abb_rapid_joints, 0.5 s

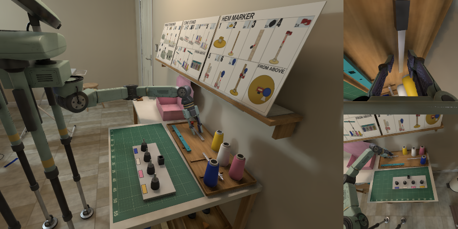R joints -39 83 80 83 92 73 -129, 873 -115 32, 25 -37 -89, 96 -1 28, 34. Torso joints 619. Base. Camera 442 -892 549, 29 85 -43, 95 -31 4
MoveAbsJ [-38.6,82.9,79.7,83.2,92.4,73.1,-129.4], vmax, fine, tool0;
g_MoveTo 33.8;
Set_torso [619.0];
Set_base [0.0,0.0,0.0];

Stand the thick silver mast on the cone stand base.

MoveAbsJ [-38.6,82.9,79.7,83.4,92.4,73.1,-129.5], vmax, fine, tool0;
g_MoveTo 0.0;
Set_base [-0.1,0.0,0.0];
